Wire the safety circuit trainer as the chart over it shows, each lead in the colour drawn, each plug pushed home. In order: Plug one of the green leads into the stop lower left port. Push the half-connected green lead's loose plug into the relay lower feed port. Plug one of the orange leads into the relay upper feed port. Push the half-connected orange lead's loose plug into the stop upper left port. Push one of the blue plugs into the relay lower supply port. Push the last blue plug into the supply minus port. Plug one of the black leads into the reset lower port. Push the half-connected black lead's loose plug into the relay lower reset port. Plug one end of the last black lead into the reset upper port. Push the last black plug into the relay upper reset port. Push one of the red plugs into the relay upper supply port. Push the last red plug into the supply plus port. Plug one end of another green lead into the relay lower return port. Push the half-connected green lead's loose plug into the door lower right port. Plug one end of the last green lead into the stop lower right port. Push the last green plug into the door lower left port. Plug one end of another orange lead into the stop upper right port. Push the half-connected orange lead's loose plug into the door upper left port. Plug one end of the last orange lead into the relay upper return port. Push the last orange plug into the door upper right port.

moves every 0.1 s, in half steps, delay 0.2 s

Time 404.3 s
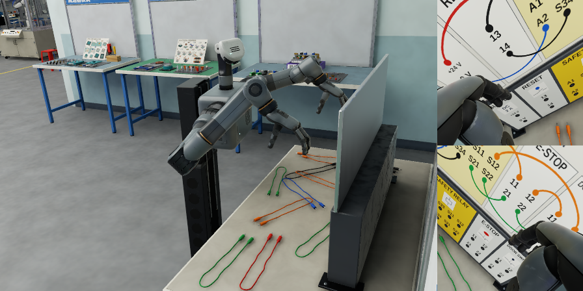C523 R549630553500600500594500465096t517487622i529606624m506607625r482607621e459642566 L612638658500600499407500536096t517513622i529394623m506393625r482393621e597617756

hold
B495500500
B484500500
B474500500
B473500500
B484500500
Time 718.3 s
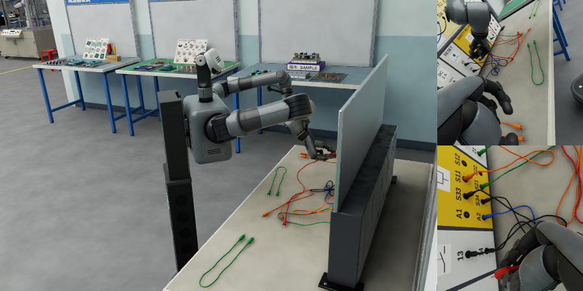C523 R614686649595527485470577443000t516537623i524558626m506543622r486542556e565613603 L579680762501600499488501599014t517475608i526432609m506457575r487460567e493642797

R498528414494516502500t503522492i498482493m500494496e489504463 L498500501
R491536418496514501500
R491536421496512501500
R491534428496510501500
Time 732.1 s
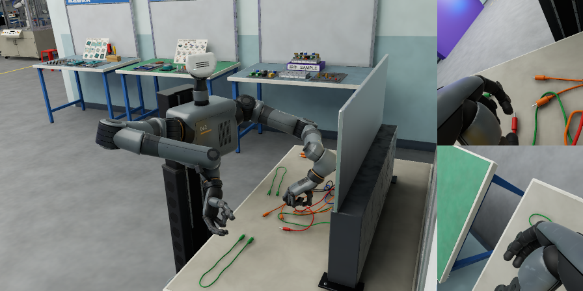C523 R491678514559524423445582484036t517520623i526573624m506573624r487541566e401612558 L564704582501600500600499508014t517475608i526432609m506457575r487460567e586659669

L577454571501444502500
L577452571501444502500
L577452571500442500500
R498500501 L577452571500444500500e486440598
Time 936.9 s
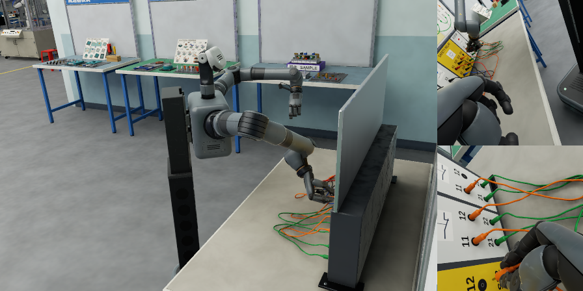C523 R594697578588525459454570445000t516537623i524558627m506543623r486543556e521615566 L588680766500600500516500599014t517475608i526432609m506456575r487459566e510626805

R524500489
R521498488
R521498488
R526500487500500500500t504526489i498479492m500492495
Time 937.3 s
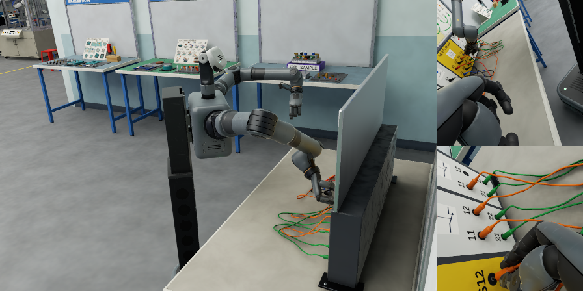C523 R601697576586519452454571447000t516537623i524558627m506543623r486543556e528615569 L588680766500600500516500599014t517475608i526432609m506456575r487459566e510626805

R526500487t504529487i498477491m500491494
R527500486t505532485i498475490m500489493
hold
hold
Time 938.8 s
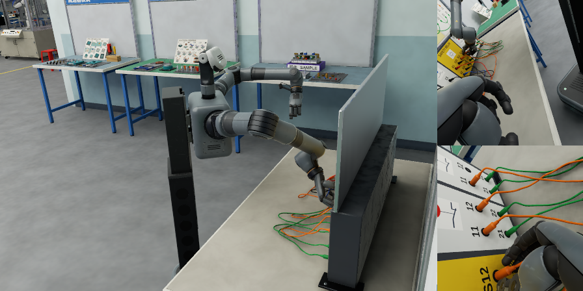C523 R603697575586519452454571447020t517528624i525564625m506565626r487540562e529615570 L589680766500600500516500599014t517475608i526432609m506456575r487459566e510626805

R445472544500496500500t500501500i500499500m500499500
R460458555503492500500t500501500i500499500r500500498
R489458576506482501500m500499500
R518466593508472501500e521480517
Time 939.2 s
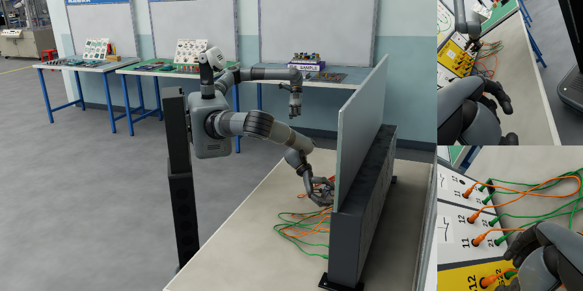C523 R592694582586520453455571446038t517520623i526574625m506574625r487540568e525615568 L588680766500600500516500599014t517475608i526432609m506456575r487459566e510626805

R535472605510466500500
R541472606511466501500
R542472607511464501500
R543472606511464501500
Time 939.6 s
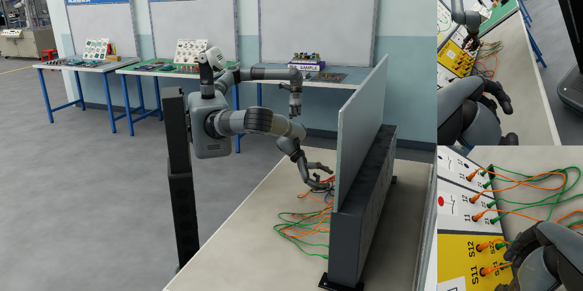C523 R594687601593522471465574443037t517520624i526573625m506573625r487540567e527611570 L588680766500600500516500599014t517475608i526432609m506456575r487459566e510626805

R541474606511464501500
R541474603511464501500e531482532
R534478585508470501500
R526484561506478501500
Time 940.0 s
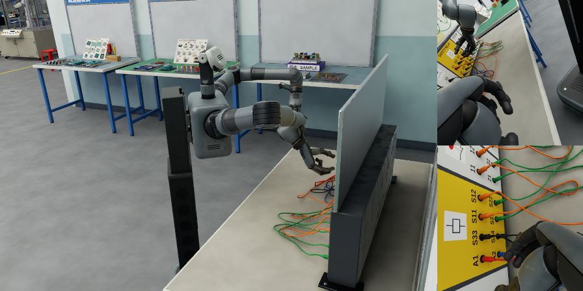C523 R603681625597524497479579442037t517520624i526573625m506573625r487540567e535608576 L588680766500600500516500599014t517475608i526432609m506456575r487459566e510626805

R512492531504488499500
hold
R499500498500498500500
hold
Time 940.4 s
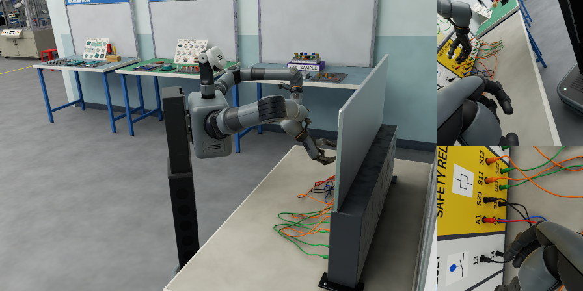C523 R609678639596525514487582444036t517520624i526573625m506573625r487540567e539606580 L588680766500600500516500599014t517475608i526432609m506456575r487459566e510626805

hold
B500500499
B500500492
B500500478
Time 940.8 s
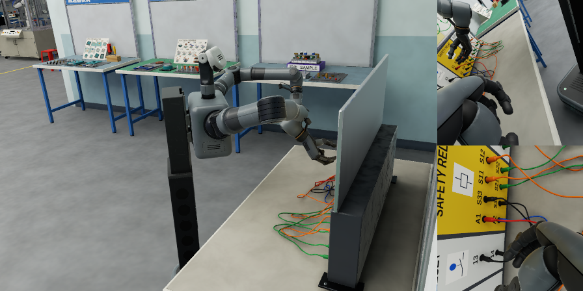C523 R609678639596525515488582443036t517520624i526573625m506573625r487540567e538606580 L588680766500600500516500599014t517475608i526432609m506456575r487459566e510626805

R500500497 L500500497 B500500461
R501500494 B500500447
L502498493 B500500437
R499500496 L501498494500502500500 B500500431
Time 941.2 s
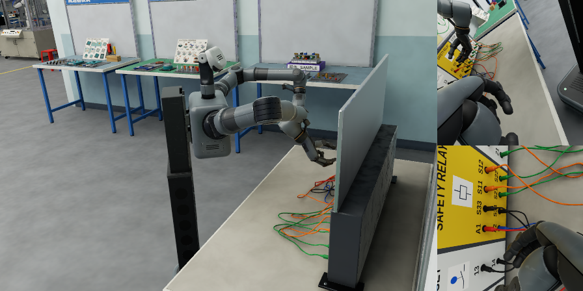C523 R606678632596525509485581444036t517520624i526573625m506573625r487540567e533606576 L593680760500600499522501598014t517475608i526432609m506456575r487459566e517626802

B500500427
B500500427
B500500433
B500500440
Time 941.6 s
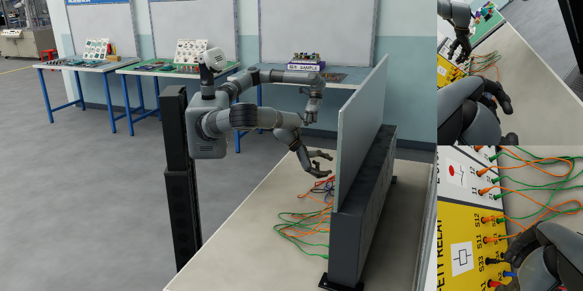C523 R594678604596525490474582448036t517520624i526573625m506573625r487540567e510606565 L606680732500600499541501591014t517475608i526432609m506456575r487459566e540626790

B500500451
B500500464
L500500503 B500500481
R501500504 L499500506
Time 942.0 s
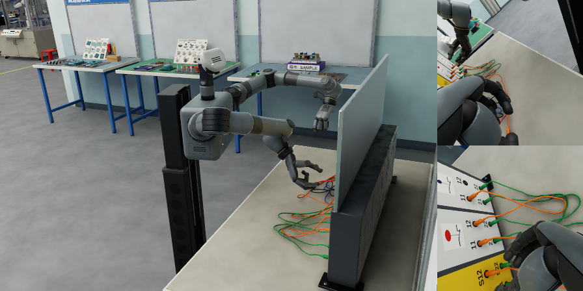C523 R577678582593525473465582454036t517520624i526573625m506573625r487540567e488606559 L613680706500600500557500582014t517475608i526432609m506456575r487459566e559626775

R502500506 L501500507500498500500
hold
L500500500
hold
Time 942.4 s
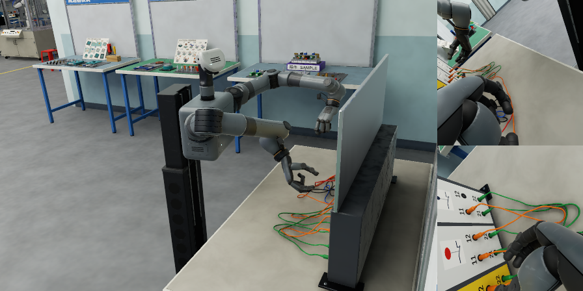C523 R574678579592525470464582455036t517520624i526573625m506573625r487540567e484606558 L613680701500600500560500580014t517475608i526432609m506456575r487459566e561626772

hold
hold
hold
R502500503 L505504493500484500500
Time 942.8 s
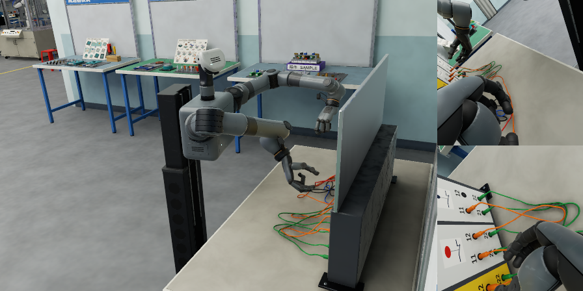C523 R574678579592525470464582455036t517520624i526573625m506573625r487540567e484606558 L613680702500600500559500581014t517475608i526432609m506456575r487459566e561626772

R505500503 L508510484500466500500
R505500503 L513518474500448500500
L516526469500436500500
L517536466499430498500
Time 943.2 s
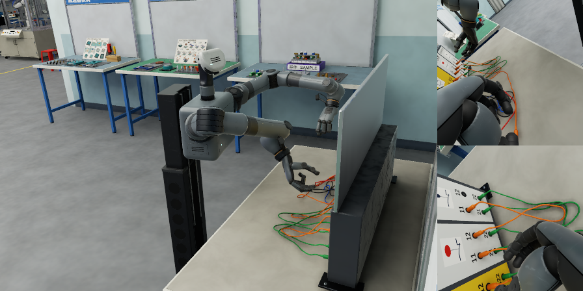C523 R575678579592525470464582455036t517520624i526573625m506573625r487540567e485606558 L614681700499600500549500587014t517475608i526432609m506456575r487459566e560626773

L518544465500428497500
L518550465500426497500e492492506
L518556465500426497500
L518560465500430497500
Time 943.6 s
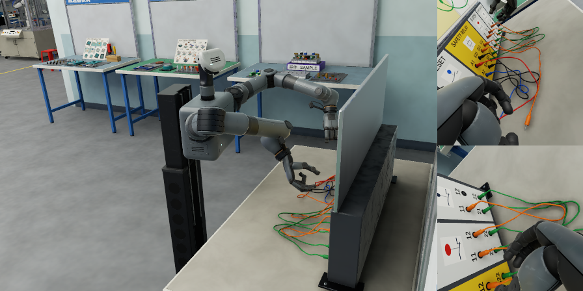C523 R575678580592525470464582455036t517520624i526573625m506573625r487540567e486606559 L618688693499600501501499600014t517475608i526432609m506456575r487459566e558626776

L517566466498436497500
L515570468499438496500e518546488
L514578466500436497500e523570484
L512576470500440497500
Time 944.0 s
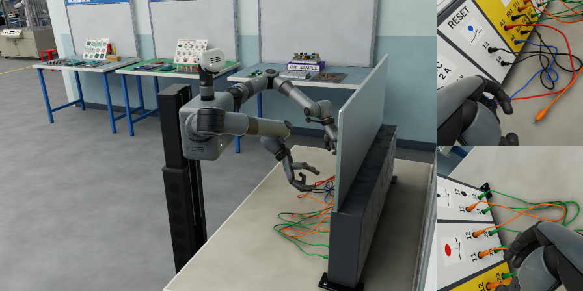C523 R575678580592525470463582455036t517520624i526573625m506573625r487540567e486606559 L622701686499600501452499588014t517475608i526432609m506456575r487459566e559627775

L511564476499450496500
L509542483499466496500
L504520492
R500498500
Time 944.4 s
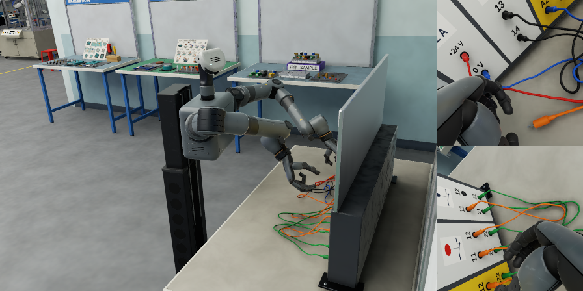C523 R575678580592525470463582455036t517520624i526573625m506573625r487540567e486606559 L625716680499600501420499560014t517475608i526432609m506456575r487459566e564641770

hold
hold
hold
L487522487
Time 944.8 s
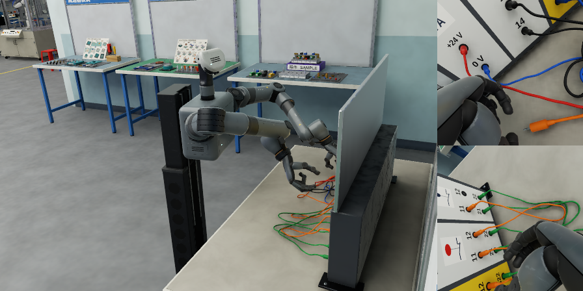C523 R575678580592525470463582455036t517520624i526573625m506573625r487540567e486606559 L625719679500600500416500555014t517475608i526432609m506456575r487459566e564644769

L476542476
L479550481
L492540493
L497524500
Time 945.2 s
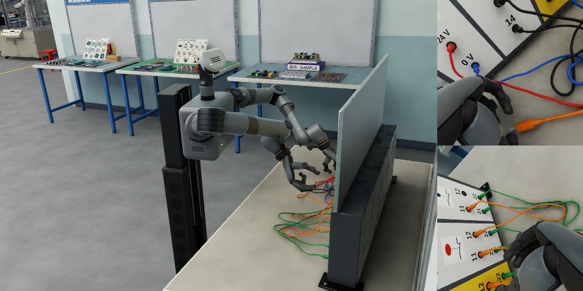C523 R575678580592525470463582455036t517520624i526573625m506573625r487540567e486606559 L622724676500600500417500555014t517475608i526432609m506456575r487459566e565647768

L499506498497500500500
hold
Lt501501500
Lt501498500i500502500
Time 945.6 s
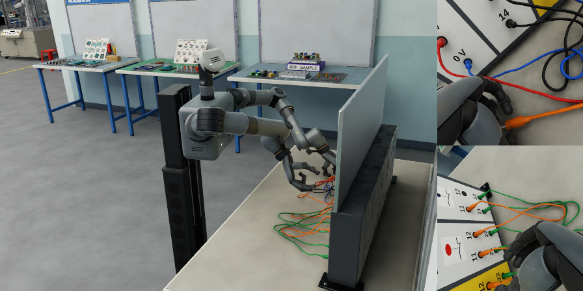C523 R575678580592524470464582455036t517520624i526573625m506573625r487540567e486606559 L622728675500600499416501555013t517474607i526432609m506456575r487459566e565650767

Lt501496500i500504500
hold
Li500504501
Lt500498501i500504501
Li500504501
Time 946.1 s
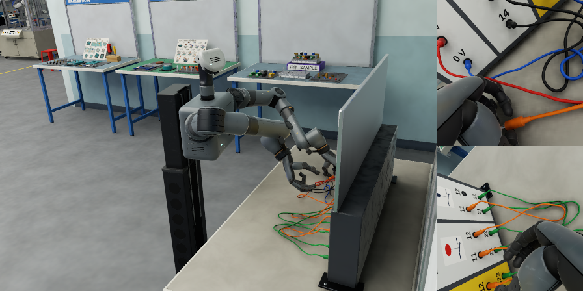C523 R575678580592525470464582455036t517520624i526573625m506573625r487540567e486606559 L622728675500600499416501555009t517472607i526436608m506456575r487459566e565651767

Lt500498500i500505500
Lt500498500i500505500
Lt500497500i500505500
Lt500502500i500500501
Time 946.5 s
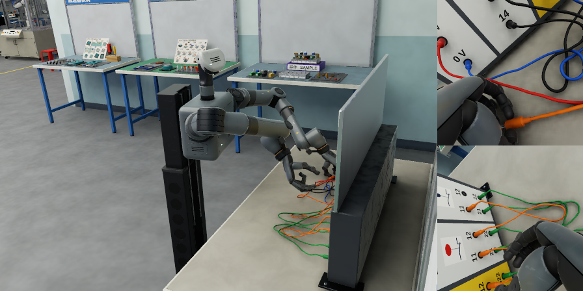C523 R575678580592525470464582455036t517520624i526573625m506573625r487540567e486606559 L622728675500600499416501555004t518469607i525441609m506456575r487459566e565650767

Lt500497499i500503498m500500499
Lt501493497i500507496m500500497r500500497
R501500504502498499500 Lt501490496i499509495
R502502522502496499500 L500492503t501491497m500500497r500500497
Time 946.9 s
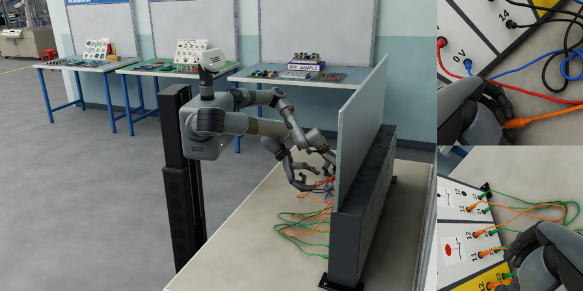C523 R575678580592525470464582455036t517520624i526573625m506573625r487540567e486606559 L622728675500600499416501555002t517469607i525444608m506456574r487459566e565651767

R504506543503494498500 L498478501m500500497r500500497
R506510572506490498500 L495454491500508500500m500500497e506464501
R507512592506486498500 L488434479500520500500i499508496m500500497r500500497e507454499
R507514602508484497500 L479416463500534500500
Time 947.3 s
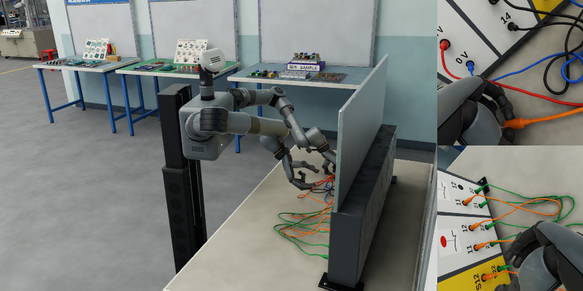C523 R576679586593524473466583455036t517520624i526573625m506573625r487540567e488606559 L621725675500600499417500555000t516467607i525445608m506456570r487459562e565649767

R507514605508484497500e570502534 L470408450500546500500t502491497m500500497r500500497
R507512602508484497500e570500539 L466408438497556500500
R508512601508484497500e566504542 L462418433493560501500i499509496m500500497r500499498
R508514603509484495500e567510546 L459432433484562500500
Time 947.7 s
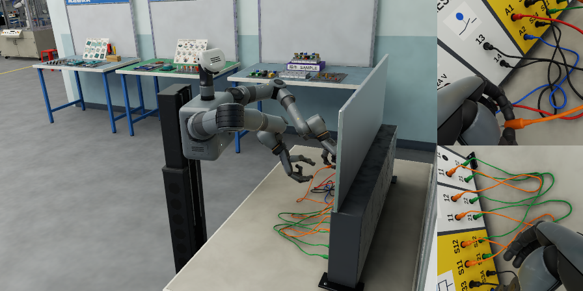C523 R578681608596523485473586456036t517520624i526573625m506573625r487540567e502606565 L616707666501600499435501576000t516467607i525445608m506456567r487459559e566639767

R507514602508484497500e564514549 L460448437477562500500
R507514602508484497500e561516551 L465468443467558503500m500499498r500499499
R510514597508484497500e555518553 L470484450461552508500
R524518578506488498500 L479494461463538509500
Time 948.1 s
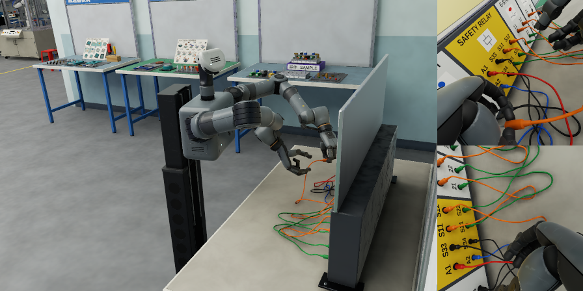C523 R580684630598520497480589458036t517520624i526573625m506573625r487540567e516608575 L608694652499599486475513596000t516467607i525445609m506456565r487458557e568631763

R538522554503492498500 L486500473472526507500
R541522529 L492502486484512505500
R535518508
R520508499 L499500498498500501500
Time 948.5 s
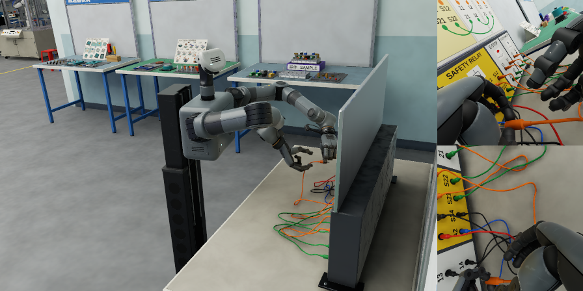C523 R585687644598518504485590460036t517520624i526573625m506573625r487540567e527612585 L603692644489594467498533594000t516467607i525445609m506455563r486458557e570640760

hold
hold
hold
R514506502499506496500t500503500i500497500m500497500
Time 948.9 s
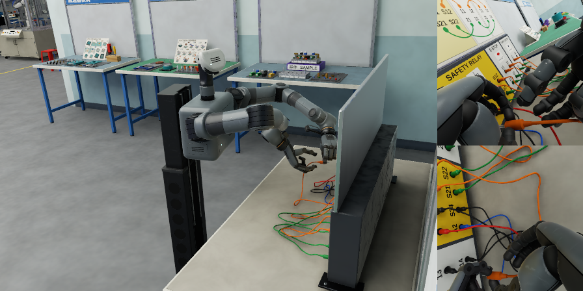C523 R590690646598518505486590460036t517520624i526573625m506573625r487540567e529615587 L603692644487593464499536593000t516467607i525445609m506455563r486458557e570642760

R530512502497514490500t500505500i499494500m500495500
R537516504494520487500m500495500
R535514505494518487500t500504500i500496500m500496500
R521508504498512491500m500498499
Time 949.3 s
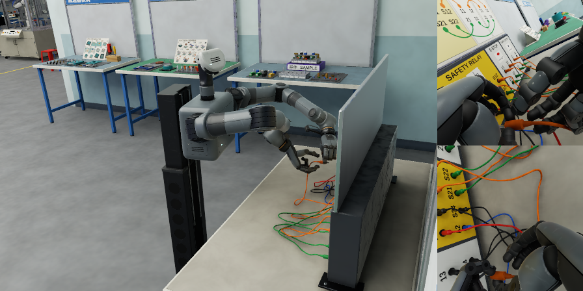C523 R594691645599513498487590459029t517524624i526569625m506570625r487540567e531617590 L603692644487593464498536593000t516467607i525445609m506455563r486458557e570642760

Rt500507499i500496499m500496499r500500498
R499498498500500500500t499500500i500499500m500499500r500501500
Rt500504499i500497499m500497499r500500499
Rt500498500i500501500m500501500r500500501
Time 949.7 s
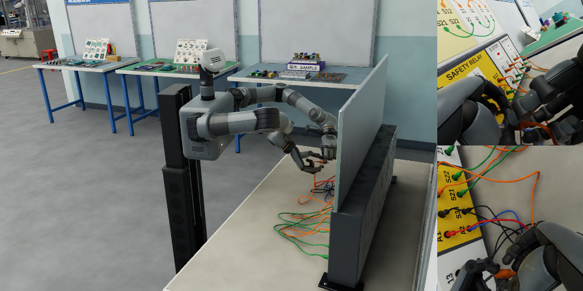C523 R598693646599508491489590458020t517529623i525565624m506565624r487540566e535621595 L603693644487593464498536593000t516467607i525445609m506455563r486458557e570642760

hold
R500500500r500500501
Rt500503501i500497501m500496501
Ri500496500
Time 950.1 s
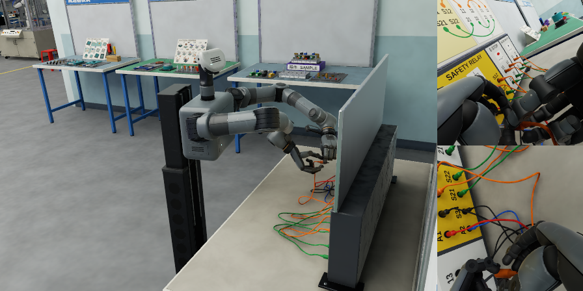C523 R598693646599508491489590458021t517528623i525565624m506566624r487540567e535620595 L603693644487593464498536593000t516467607i525445609m506455563r486458557e570642760

Rt500504500i500495500m500496500
Rt500506500i499494500m500494500
Rt500506500
Ri499494500m500495500
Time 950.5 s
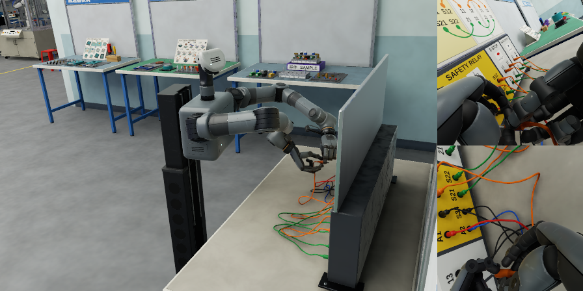C523 R597693646599508491489590458015t517531624i525562625m506562625r487540567e535620595 L603693644487593464498536593000t516467607i525445609m506455563r486458557e570642760

Rt500499500i500499500m500494500
Rt500499499i500499499m500494500
Rm500494500
Rt501510498i499493498m500497498
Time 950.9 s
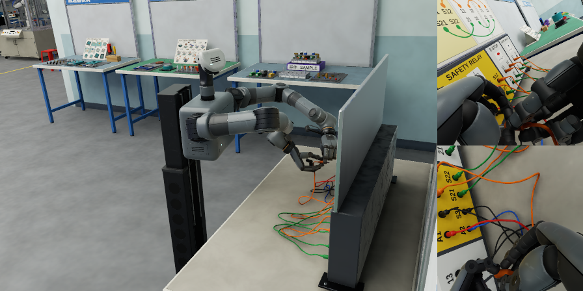C523 R597693646599508491489590458008t517532624i525558626m506555625r487540567e535620595 L603693644487593464498536593000t515467607i525445609m506455563r486458557e570642760

Rt502521494i499488497m500493495r500500497
Rt503526490i499486495m500491493
Rr500500497
Rt503525490i499485494m500491495r500500497
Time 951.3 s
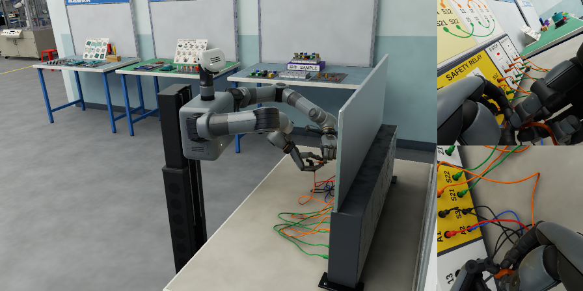C523 R598693646599508491489590458004t517535624i524558625m506552624r487541565e535620595 L603692644487593464498536593000t516467607i525445609m506455563r486458557e570642760

Rr500500497
Ri499484494r500500497
Rt503525490i499483494m500491495r500500497
Rt503526489 Lt502494498i500506496
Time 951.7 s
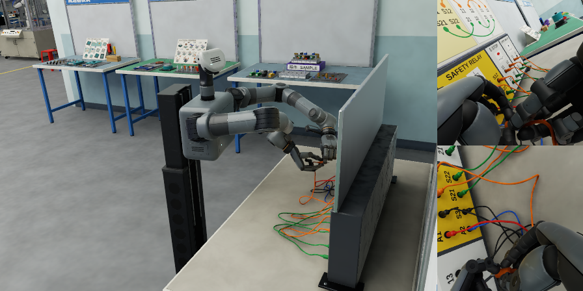C523 R598693646599508491489590458002t517537623i524558625m506551623r487541562e535620595 L603693644487593464498536593000t516467607i525445609m506455563r486458557e570642760

Ri499482493m500490495r500501497 Lt501499499i500501499
Rt504527488m500490494 Lt500501500i500499500
Rt504528488i498481492m500490494r500501498 Lt500501500i500498500
Rm500490494r500501498 Lt500501500i500498500
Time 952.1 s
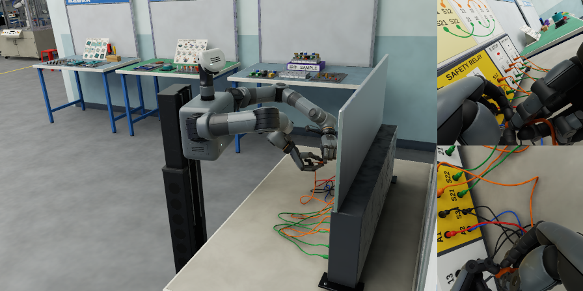C523 R597693646599508491489590458001t516537623i524559626m506550623r487541559e535620595 L603693644487593464498536593001t516468608i525445609m506455563r486458557e570642760

Rt504528487 Lt500502500i500497500
Rt504529487i498480492m500490494 Lt500506500i501491500m500501503r500501502
R500500500m500489494 Lt501509500i501490500m500500506r500501505
Rt504530486i498479491 Lm500500506r500501505
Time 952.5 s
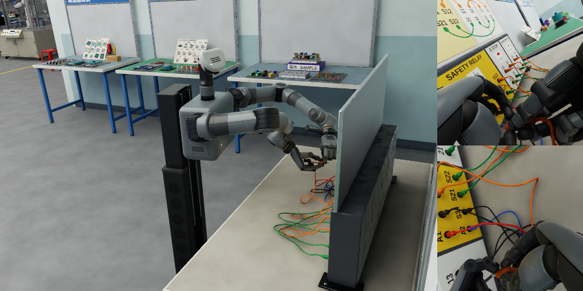C523 R598693646599508491489590458000t517538623i525559626m506549623r486543557e535620595 L603693644487593464498536593005t516470608i525443609m506455563r486458557e570642760

Rt504530486i498478491 Lt501501500m500500506r500501506
Rm500489494 L501498502m500500505r500501505
L503496500m500501505r500501504
L508492504t501499500
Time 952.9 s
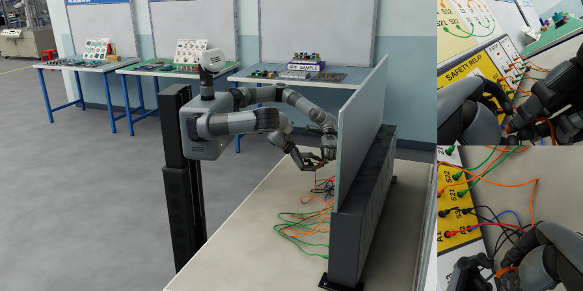C523 R598693646599508491489590458000t516538623i525559626m506548623r486543557e535620595 L603692644487593464498536593016t517477608i526433609m506456571r487459563e570642760

Rt505531485 L517480509502502499500t500499500r500500501
R499500498 L527472524505506496500
R498500494 L526472556511512494500
R494498479498502501500 L520478586514518492500
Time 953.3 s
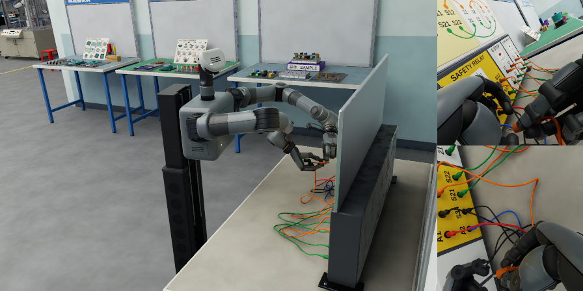C523 R598693646599508491489590458000t516539623i525559626m506548623r486543557e535620595 L605691645487593465499535594015t517476608i526433609m506457575r487460566e570642760

R483494450497504502500e479480468 L515480606517522489500
R471492421495506504500e466472448 L511482614520524489500
R463492399494506505500e453470435 L508482613520524489500
R461492390494506505500e442470431 L510482612520524489500
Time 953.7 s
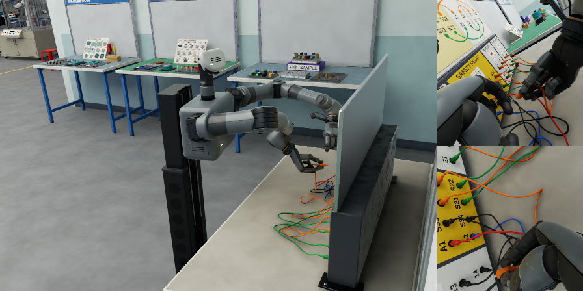C523 R595692638599509489487589457000t517539623i525560626m506548623r486543557e533619592 L610685665491597477515525596014t517475608i526433609m506457575r487460566e567638766

R460490389494508505500e435472431 L511484614523526490500
R461490390493508508500e428474435 L510486609521524491500
R461490390493508508500e421474440 L509486595517520492500
R461492390492508506500 L506490572513516494500
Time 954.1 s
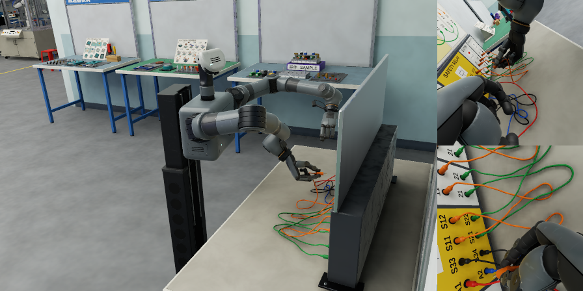C523 R586690615598513484481587454000t517539623i525560626m506548623r486543557e521612577 L613682689496600492533509594014t517475608i526433609m506457575r487460566e561633773

R462492387492508506500 L503494539
R462490387492508506500 L501500514504502499500
R462490387494508505500e399492460
R460492389494508505500e397496467
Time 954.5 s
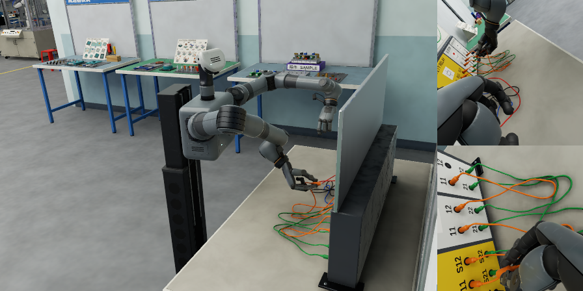C523 R578689591596517478474583451000t517539623i525560626m506548623r486543557e503608564 L614680702500600499541501591014t517475608i526433609m506457575r487460566e558630776

R460490389492508506500e395504474
R459490387492508506500e393512481
R460490389492508506500
R461490390492508506500
